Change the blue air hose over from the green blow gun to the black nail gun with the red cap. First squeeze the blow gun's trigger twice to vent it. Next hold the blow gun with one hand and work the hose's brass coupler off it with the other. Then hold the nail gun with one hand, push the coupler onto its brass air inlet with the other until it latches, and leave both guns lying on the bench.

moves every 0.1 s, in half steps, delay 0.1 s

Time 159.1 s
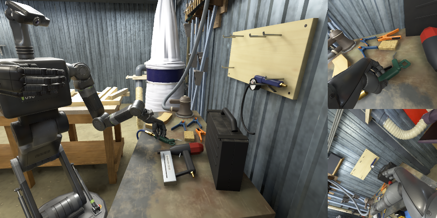C519 R416514374543503590589513457096t515488623i521606624m504606625r487607622l472604602e316566344 L493624481515597481421500439019t518463623i521429625m504431625r487433622l472434609e402610507

Rm502500500r502437471l505448498
Ri502500500m502500500r502447450l507438471
Rr502475452l505460452
Rl502487464
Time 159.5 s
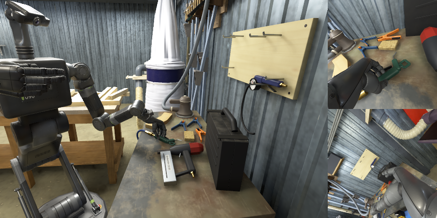C519 R416514374543503590589513457096t515488623i523605624m506606625r489544594l477551599e316566344 L493624481515597481421500439019t518463623i521429625m504431625r487433622l472434609e402610507

Rl500500483
hold
Rt500505501i500492501m500494500r501500498l501501497
Rt500511501i500486501m500489500
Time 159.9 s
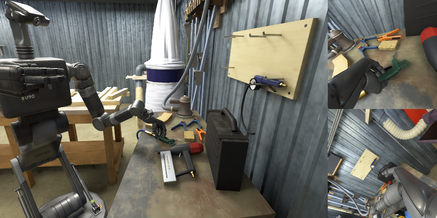C519 R416514374543503590589513457096t515488623i524605624m506606625r490540567l478538561e316566344 L493624481515597481421500439019t518463623i521429625m504431625r487433622l472434609e402610507

R492512496504504505500t500511501i500486500m500488500r500500499 L497486500
R479536489513512513500t500513500i500489500m500488500 L497464500
R468558482519520521500t500512500i500488500m500488500 L497436492
R463566478523522523500t500512500i500487500m500488500 L493414478
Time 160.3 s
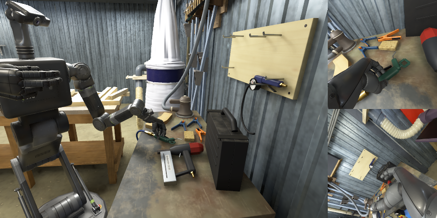C519 R414518373546501589587519455075t515501624i524589625m506593625r490540566l479539560e312567344 L493621481515597480421500438019t518463623i521428625m504431625r487434622l472434609e402610507

R464568480524522524500t500513500i500489500m500488500 L484408454500498500500
R466570483522520526500t500511500i500495500m500490500 L479416430
R470572488522520526500t500503500i500497500m500495500 L474428414501498502500e541478435
R475576491522522526500t500502500m500497500 L473436407501496502500e536476432
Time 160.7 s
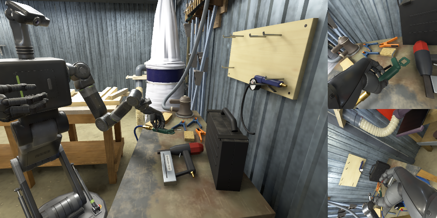C519 R408531369559497581575540447045t515516624i524575625m506578625r490540566l479539560e296569345 L490605472516597480422500438019t518463623i521428625m504431625r487434622l472434609e410607499

R480580498522522526500t500503499i500497499m500497499l500500499 L471440404e531474425
R484582502522522526500t501518496i499490498m500491497r500500498l500500498 L470448399e513474406
R489582509522520526500t500502500i500499500m500499500r501500500l500499500 L470456399500498500500e491474393
R493586513522522526500t500497501i500503501m500502501r500500501l500500501 L468464393500496500500e476470387
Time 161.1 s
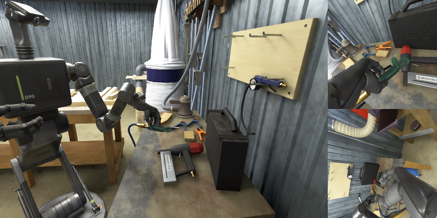C519 R404547367571496570558560445034t515523623i524571624m506572624r490540566l479539559e285569347 L485594453516597481423500436019t518463623i521428625m504431625r487434622l472434609e415603484

R496590518522522526500t499492502r500500501l500500501 L468474393501496502500e472468402
R501594524522522526500 L468484393500496503500e477468419
R506596531522520526500i500501500 L468494393e481470436
R511598534522522526500 L467506392501496502500e487472447
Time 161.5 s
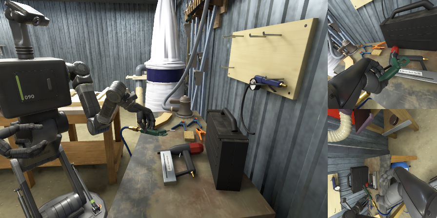C519 R404566370581499558537577449039t515520624i524574625m506574625r490540566l479539560e282573351 L478589432517597481425500434018t518463623i521428625m504431625r487434622l472434609e410597464

R515600539522522526500 L468518393e491474456
R518602542521522524500 L469526398500496500500e500474467
R522602544521520524500 L470534399e508474474
R524598547520520525500 L471542404498498501500e514470476
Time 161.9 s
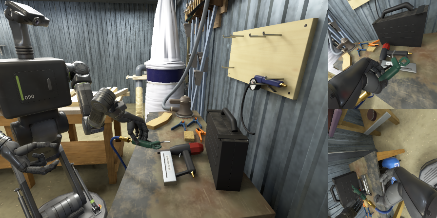C519 R407586376589505546516589458039t515519624i524574625m506574625r490540566l479539560e286584357 L472592410517597482426501432019t518463623i521428625m504431625r487434622l472434609e408591455

R526598550518520524500 L472552408500498503500e518468474
R529596551519518521500 L471554411500496503500e518460471
R535592551518516519500 L475562423e515462473
R545580548515514519500 L482568441e511470479
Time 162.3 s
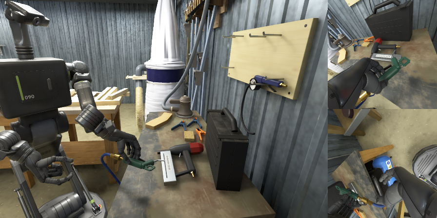C519 R412607385593514535497595470040t515519624i524574625m506574625r490540566l479539560e295596368 L466603390518597482428501431018t518463623i521428625m504431625r487434622l472434609e411585450

R552564544511512514500 L487572464e509482488
R557542534506508508500 L494564482e508492497
R552524525 L496552495498498501500e510496503
R545514518501500502500 L498540501e511498504
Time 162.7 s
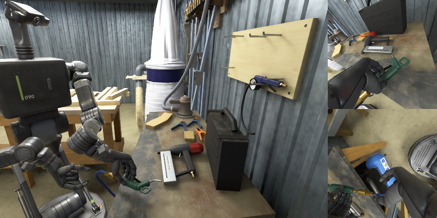C519 R422621393594520529486597479040t515519624i524574625m506574625r490540566l479539560e306603377 L463617381518597482428501431018t518463623i521428625m504431625r487434622l472434609e413581447

R530506512 L500524503e511496504
R513500507
hold
R498498501
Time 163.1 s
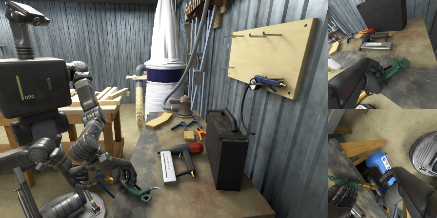C519 R429623395593521529485597480040t515519624i524574625m506574625r490540566l479539560e313604379 L463623381518597482429500430018t519463623i521428625m504431625r487435621l472434609e415580448

hold
hold
hold
hold
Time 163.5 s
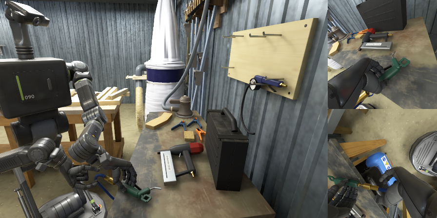C519 R429623395593521529485597480040t515519624i524574625m506574625r490540566l479539560e313604379 L463623381518597482429500430018t519463623i521428625m504431625r487435621l472434609e415580447

R500496503
hold
hold
hold
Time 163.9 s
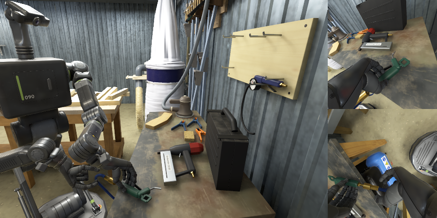C519 R429623395593521529485597480040t515519624i524574625m506574625r490540566l479539560e313604379 L463623381518597482429500430018t519463623i521428625m504431625r487435621l472434609e415580447

hold
hold
hold
hold
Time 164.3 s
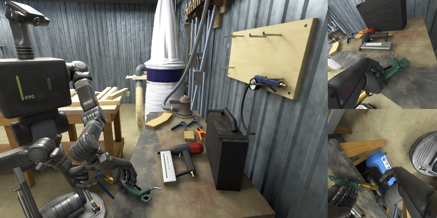C519 R429623395593521529485597480040t515519624i524574625m506574625r490540566l479539560e313604379 L463623381518597482429500430018t519463623i521428625m504431625r487435621l472434609e415580447

hold
hold
R512506503495496496500t500505500i500495500m500495500
R527514502492494493500t501516497i499493499m500493498r500500499l500500499
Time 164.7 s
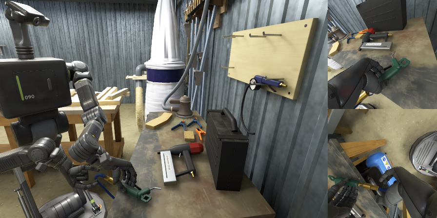C519 R429623395593521529485597479039t515520624i524574625m506574625r490540566l479539560e313604379 L463623381518597482428500430018t519463623i521428625m504431625r487435621l472434609e415580447

R536516505494492492500t500502500i500498500m500499500r500501500l501500500
R536512507495494494500t501509498i500495499m500496499r500500499l500500499
R531508511t500495501i501500500m500501501r500500501l501500500
R524504512
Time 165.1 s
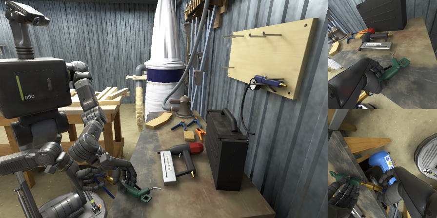C519 R436626396593518533491596475024t516529623i524568625m506568624r490540565l479539559e317604380 L463623381518597482428500430018t519463623i521428625m504431625r487435621l472434609e415580447

R515500506i500502501
hold
hold
hold
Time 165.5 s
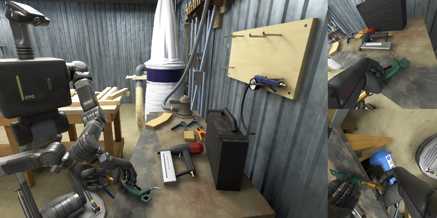C519 R439627397593518533491596475030t515525624i524569626m506570625r490540566l479539559e321604381 L463623381518597482428500430018t519463623i521428625m504431625r487435621l472434609e415580447

R503498500t500501500i500499500
R506498498t501512498i499493499m500495499r500500498l500500499
Rt500502500i500498500m500498500r500500499l499500500
Rt500509498i500494499m500495499
Rt499496501i501502500m500500501r500500501l500500501
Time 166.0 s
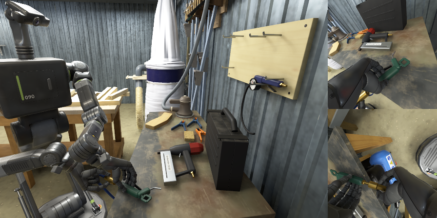C519 R440627397593518533491596475021t516530624i523565625m506567625r490540565l479539559e321604381 L463623381518597482428500430018t519463623i521428625m504431625r487435621l472434609e415580447

Ri500502500
hold
Rt500503500m500495500
hold
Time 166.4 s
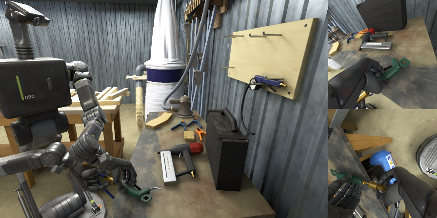C519 R440627397593518533491596475024t515528624i524567625m506566625r490540566l479539560e321604381 L463623381518597482428500430018t519463623i521428625m504431625r487435621l472434609e415580447

Rt500505500m500495500
Rt500503500m500500499
Rt500503500
R501498502t500504500m500501500
Rt500501500
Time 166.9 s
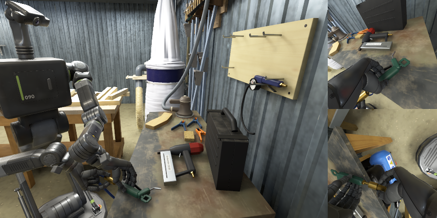C519 R440627397593518533491596475017t515533624i523567625m506563625r490540566l479539560e321604381 L463623381518597482428500430018t519463623i521428625m504431625r487435621l472434609e415580447

Rt502520492i499489497m500489496r500500499l500500499
Rt505537480i498480493m499480490r500500497l501500497
Ri498482494m499482491
R498498501t505538478i497481493m499480489r500500497l501501497
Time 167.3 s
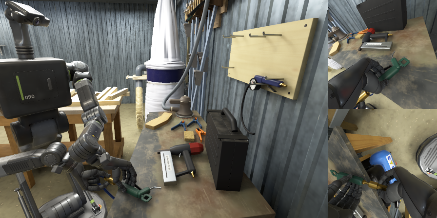C519 R440627397593518533491596475010t516537623i524564624m506562625r490540564l479539558e322604381 L463623381518597482429500430018t519463623i521428625m504432625r487435621l472434609e415580447

Rt505538477m499479489r500500497l501500497
Rt506541474i497478491m497477488r500500497
Rt506543473i497477491r500500497l500500498 L498500501
Rt506543472m496476487r500500497l500500498
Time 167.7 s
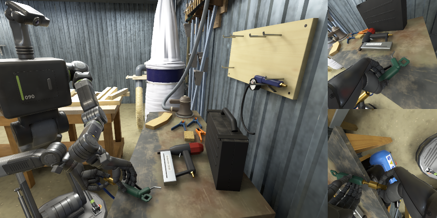C519 R440627397593518532491596475010t516538623i523563624m509562625r491540561l480539555e321604381 L463623381518597482429500430018t520463623i521428625m504432625r487435621l472434609e415580447

Rt506544471i497476490m496475487l500500498
Rt507546470i498475489m497475486r500501498l500501498
Rt510551461i498471486m498471482
R492500506503498500500t510552459i501470485m499470481r499501499
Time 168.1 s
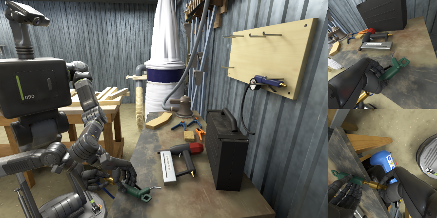C519 R440627396593517532491596474009t515537623i517563624m505561625r491540558l479540552e322604381 L463623381518597482429500430018t519463623i521429625m504432625r487435621l472434609e415580447

R487500510r499501499l500501499
R483500511t509552459
R481502512
R478502514t507552459i496469485m499472481r500502499
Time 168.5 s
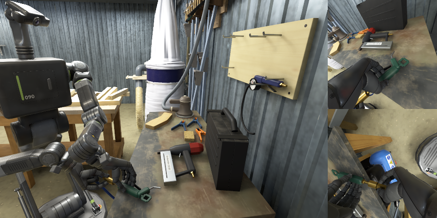C519 R439626397593517533491596475008t519538623i523563625m505558625r490541557l478541551e320604381 L463623381517597483429500430018t519464623i521429625m504432625r487436621l472434609e415580447

R478504517
R475506520
R473506521t506553458m498472481
R470508521
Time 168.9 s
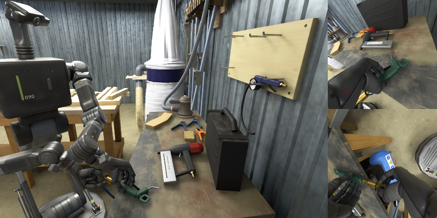C519 R437626399593516532492596475007t522538623i524564625m506557625r490543556l479541551e318605382 L462624382517597484429500430018t518464624i520429625m503433624r487436621l472434609e414581448

R469508522
R472508519t502553458i494467484
hold
Ri494465483m499486491
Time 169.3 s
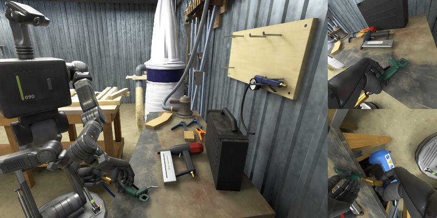C519 R435626400593516533493596474000t526542622i524565626m505545618r490543556l479541551e317605382 L461624382516597484429500429018t518464624i520429625m503433624r487437621l472434609e414581447

hold
hold
R476512511t500551458i493464482m499485489
R474512512
hold
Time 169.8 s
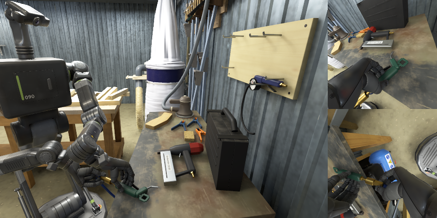C519 R434627401593516534492596475000t525545621i525563626m505543618r490543556l479541551e316605382 L462623381517597483429500429018t520464624i520429625m503433624r487437621l472434609e414581447

R491494502t502535469i494469484m499492495
R498494504500502500500t503532473i494469485m500496499l500501500
Rt501527479i495473487m500499500r500501499l500501499
Rt500523484i496476489m500501501r500501498l500501498
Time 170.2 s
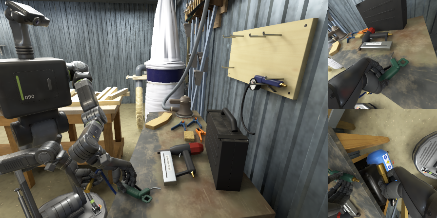C519 R432628402593517533491597476000t521557617i524561625m505537615r490543556l478542551e314606383 L463623381517597482429500430018t520464624i520429625m504433624r488437621l472434609e415580447

Rt499517490i497479492m500502502
Rt498511494i498483494m500505503
Ri497483494l500500501
Rm500502501r499500501
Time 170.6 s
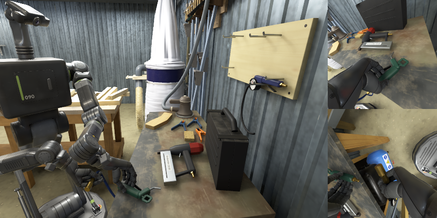C519 R432628402593517533491597476000t520556618i525561625m505542618r490544554l478543549e314606383 L463623381517597482429500430018t520464624i520429625m504433624r488437621l472434609e415580448

Rt499513493i496483494m500499500
Rt500512493
Rl501499501
hold
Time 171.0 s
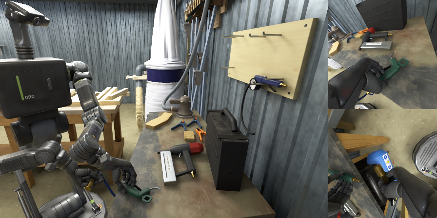C519 R432628402593517533491597476000t519556618i523561626m505543619r489544555l478543550e314606383 L463623381517597482429500430018t520464624i520429625m504433624r488437621l472434609e415580448

hold
hold
hold
hold
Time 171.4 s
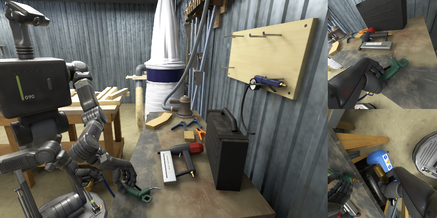C519 R432628402593517533491597476000t519556618i523561626m505543619r489544556l478542551e314606383 L463623381517597482429500430018t520464624i520429625m504433624r488437621l472434609e415580448

hold
hold
hold
hold
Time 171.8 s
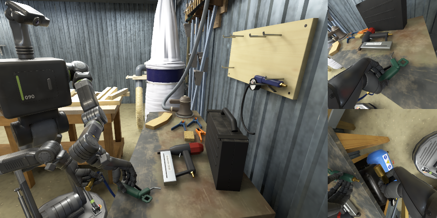C519 R432628402593517533491597476000t519556618i523561626m505543619r489544556l478542551e314606383 L463623381517597482429500430018t520464624i520429625m504433624r488437621l472434609e415580448

hold
hold
hold
hold
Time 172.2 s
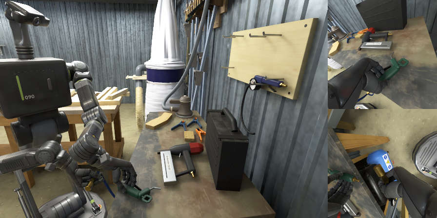C519 R432628402593517533491597476000t519556618i523561626m505543619r489544556l478542551e314606383 L463623381517597482429500430018t520464624i520429625m504433624r488437621l472434609e415580448

hold
L500462503t501458475i500518495m501501500r500499500l500499500e517488502
L502428506498500501500t500467485i500517496m501508498r500501500e536478507
L508416519498502501500t504451466i500530489m501515494r500506498e550480522
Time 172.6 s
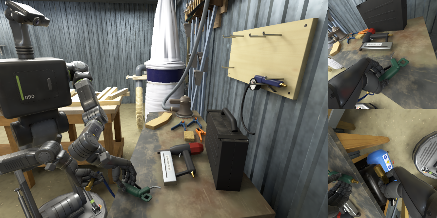C519 R432628402593517533491597476000t519556618i523561626m505543619r489544556l478542551e314606383 L463619381517597482429500430019t520462623i520426625m504430625r487434622l472434609e415580448

L510434535t506449460i500538485m501522491r501511496e550492535
L510442543500506500500e516520531
L515442555500508500500r501509497e461554518
L519442576500508500500t499451461i504539484m501518492r500500501e430570514
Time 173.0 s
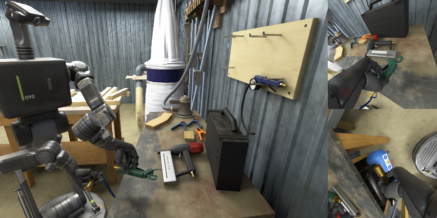C519 R432628402593517533491597476000t519556618i523561626m505543619r489544556l478542551e314606383 L465606387516597481426499432014t528458622i515425625m504433625r488441619l472433609e424579453

L526444599502508499500t494455464i505540483r499493503e438562521
L529448606502510499500t490458467i506542483r499492503e458548528
L530456611502510499500e477540536
L532462612502510499500t488458467i504543482m501515493r500501500e492534542
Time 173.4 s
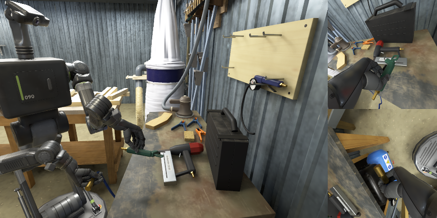C519 R432628402593517533491597476000t519556618i523561626m505543619r489544556l478542551e314606383 L470595406514597480422498437009t533454620i516424625m503435624r487436621l472433609e412591457

L533470614500510497500e504532550
L532480612502512499500t487458467
L531494615502512499500r500498500
L531502615502512499500
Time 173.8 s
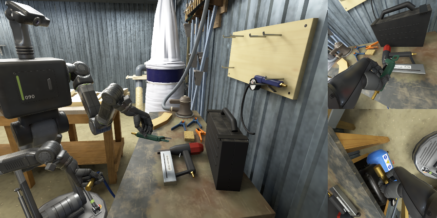C519 R432628402593517533491597476000t519556618i523561626m505543619r489544556l478542551e314606383 L477591428513597479417499444010t532454621i516424625m503435624r487438621l472433609e413597466

L530514613500512500500
L528524610500512500500t488457466m502516493r501505498
L529536609500512500500r501507498
L528542605500512497500e485526601
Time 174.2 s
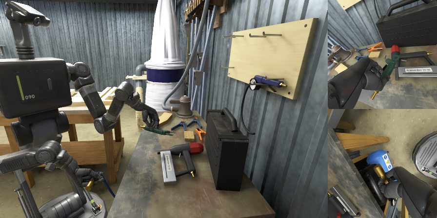C519 R432628402593517533491596475000t519556618i523561626m505543619r489544556l478542551e314606383 L483595451511597478413498451011t531454621i516423625m503434624r488438620l472433609e414603482

L527548600500510497500t488457465i503543482m502517492r500498501e481522606
L525556597502510499500r499493502e473518599
L522560590500508500500e464516581
L519560576500508500500i500542482r500499500
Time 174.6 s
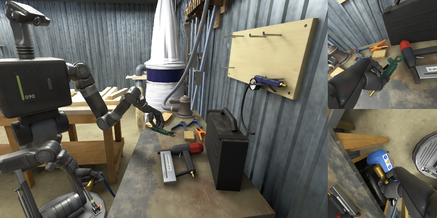C519 R432628402593517533491596475000t519556618i523561626m505543619r489544556l478542551e314606383 L489606471509597477409499458014t528457622i520423626m503431625r488436621l472433609e410607502

L514560557t493454463i499541483m502521491r501508497
L510560535502504499500i498539484
L502552516
L500540503i497537486
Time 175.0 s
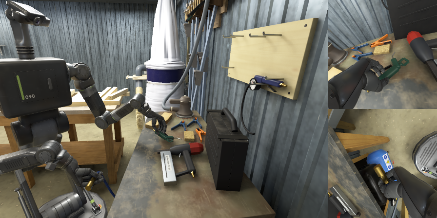C519 R432628402593517533491596475000t519556618i523561626m505543619r489544556l478542551e314606383 L492618482509597477408499461017t523460623i523426625m506430625r488434622l472433609e403609512

L499524498
L499510498t496449461i496535486
hold
Li494534487m499521491
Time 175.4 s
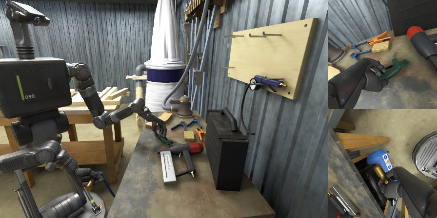C519 R432628402593517533491596475000t519556618i523561626m505543619r489544556l478542551e314606383 L492623482509597477408499461019t521463624i530428625m506430625r488432622l472433609e400610513

Lt502445458i487522493l501504500
L498502497500500500500t501455474i490514496m500514495r501509497l501504500
L497504500t503486496i501504499m501505499r501504499l500501500
Lt506502501i508500500m501501500r500501500l500497500
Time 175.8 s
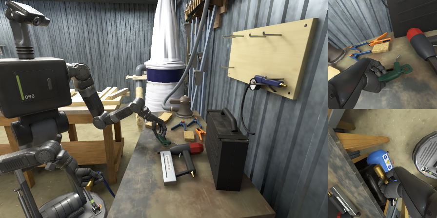C519 R432627402593517533491596475000t519556618i523561626m505543619r489544556l478542551e314606383 L492622481511597476408501461018t510464624i527433624m505429626r487429623l473433609e400610513

Lt505503500i507499499m501500499r500501500l499496500
Lt504502500i504497500m501499499r500499500l498495500
Lt502502500i502496500m501498500r500498499l499496500
Lt501507499i497492501m500495500r500496499l500495500
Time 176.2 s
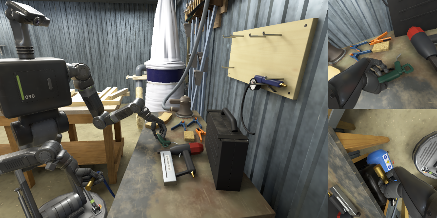C519 R432628402593517533491596475000t519556618i523561626m505543619r489544556l478542551e314606383 L492623482510597477408500461024t516469625i535432624m506428625r488428623l472429609e399610513

Lt500510499i491491501m498496500r500497499l500498500
Lt499507499i490494501m499497500r500501500l500501500
Lt499502500i492500501m498499500r500503500
Li495502500m498499500r500504500
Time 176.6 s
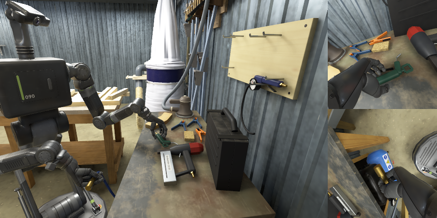C519 R432627402593517533491596475000t519556618i523561626m505543619r489544556l478542551e314606383 L492623482509597477408500461038t516477624i526423625m505425625r487426622l472427609e399610513

Li496502500r500504500
Li498502500
Li499503500r500503500
Li500504500m500498501r500503499
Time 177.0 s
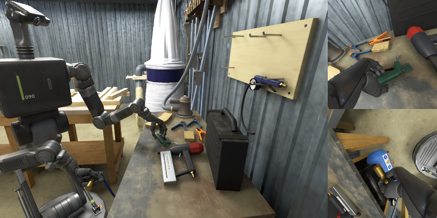C519 R432627402593517533491596475000t519556618i523561626m505543619r489544556l478542551e314606383 L492623482509597477408500461035t515476624i521426625m503425625r487429622l472427609e400610513

Li500504500
Lm500497501
hold
Li500502500
Lm501496501
Li500503500m501495501
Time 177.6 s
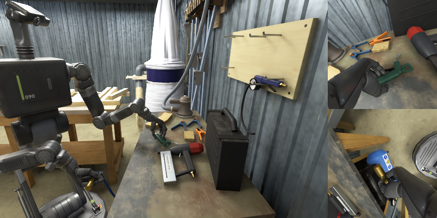C519 R432627402593517533491596475000t519556618i523561626m505543619r489544556l478542551e314606383 L492623482509597477408500461033t515476624i521430625m503426625r487430622l472427609e400610513

hold
Lm500495501
Lm500494501
Lr501502500
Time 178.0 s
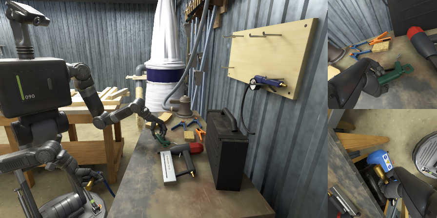C519 R432627402593517533491596475000t519556618i523561626m505543619r489544556l478542551e314606383 L492623482509597477408500461033t515476624i521430626m504426625r487430622l472427609e400610513

L499496498
L499492498
L499484498m499494502r500503499
L499474498
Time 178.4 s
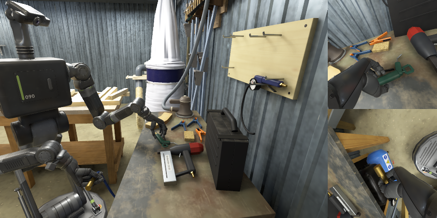C519 R432627402593517533491596475000t519556618i523561626m505543619r489544556l478542551e314606383 L492622482509597477408500461034t515476624i521431626m504424625r488430622l472427609e400610513

L500464500
L500458500i500499500m500504499r500499500
L499452498m500507499
L499454498m500508499
